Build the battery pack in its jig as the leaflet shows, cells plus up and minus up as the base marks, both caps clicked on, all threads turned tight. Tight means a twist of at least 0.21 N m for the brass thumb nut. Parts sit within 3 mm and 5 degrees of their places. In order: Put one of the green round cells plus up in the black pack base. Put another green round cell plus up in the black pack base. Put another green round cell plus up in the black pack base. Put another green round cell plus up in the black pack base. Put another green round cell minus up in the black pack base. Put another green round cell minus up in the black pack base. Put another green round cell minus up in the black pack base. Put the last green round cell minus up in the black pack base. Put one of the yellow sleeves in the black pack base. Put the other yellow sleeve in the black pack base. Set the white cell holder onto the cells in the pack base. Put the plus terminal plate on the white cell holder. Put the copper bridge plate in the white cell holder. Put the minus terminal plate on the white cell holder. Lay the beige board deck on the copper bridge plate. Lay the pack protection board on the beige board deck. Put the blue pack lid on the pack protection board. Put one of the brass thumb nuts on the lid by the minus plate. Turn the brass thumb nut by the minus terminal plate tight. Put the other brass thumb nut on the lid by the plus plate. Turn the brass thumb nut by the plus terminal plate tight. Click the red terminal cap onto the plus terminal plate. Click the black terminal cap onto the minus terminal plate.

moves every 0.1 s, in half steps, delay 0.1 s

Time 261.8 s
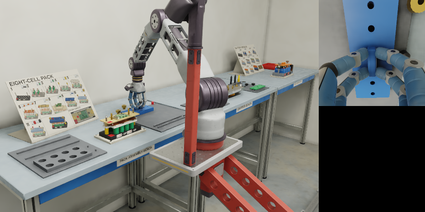C516 R469627679500600501425499566008t518489646i518512646m482512646r482488646e505506614

R489468480
R473460450
R461460421
R448458399499500499500
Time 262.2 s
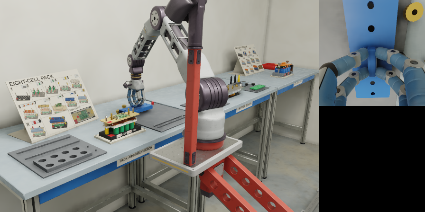C516 R466621675500600501425499566008t518489646i518512646m482512646r482488646e505502609

R444458392
R441456390
R442456388
R441456390
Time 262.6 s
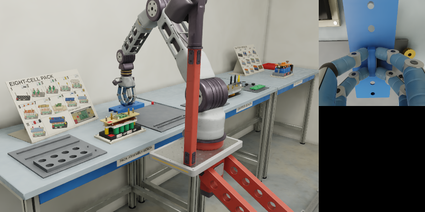C516 R455612653500600501425499566008t518489646i518512646m482512646r482488646e501492595

R442456391
R442456391
R444458390
R445460394
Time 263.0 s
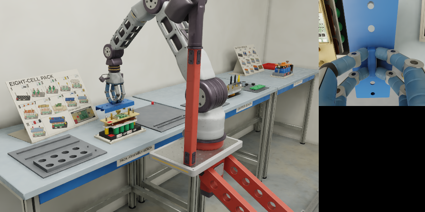C516 R442603630500600501425499566008t518489646i518512646m482512646r482488646e499484580

R451462405
R462472428
R475482452
R486494477
